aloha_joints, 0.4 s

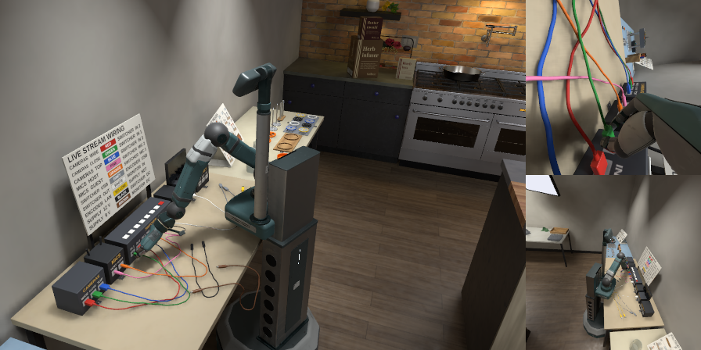R joints -73 39 115 -26 -53, 254 567 900, 58 25 -78, -38 92 1, 5, tips 15 33 124, 16 63 125, 6 45 63. Torso joints 647. Base. Camera -1023 1308 2043, 57 -67 -48, -75 -66 3
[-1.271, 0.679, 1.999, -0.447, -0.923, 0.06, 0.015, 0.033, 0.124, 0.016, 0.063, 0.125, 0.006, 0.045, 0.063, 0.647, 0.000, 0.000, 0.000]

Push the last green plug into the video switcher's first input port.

[-1.261, 0.679, 1.955, -0.349, -0.973, 0.00, 0.019, 0.059, 0.114, 0.020, 0.036, 0.114, 0.006, 0.045, 0.063, 0.647, 0.000, 0.000, 0.000]
